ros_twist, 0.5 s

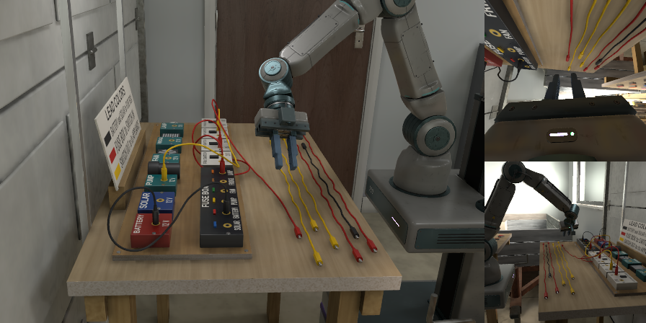R 497 271 892, -3 74 -67, -98 -16 -13, 22. Base. Camera 672 1223 1266, -8 -93 -36, -100 7 3

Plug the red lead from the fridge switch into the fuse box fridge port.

twist: {linear: {x: -0.020, y: 0.095, z: -0.104}, angular: {x: 0.22, y: 0.23, z: -0.22}}
gripper: {position: 0.022}
cmd_vel: {linear: {x: 0.000, y: 0.000}, angular: {z: 0.000}}
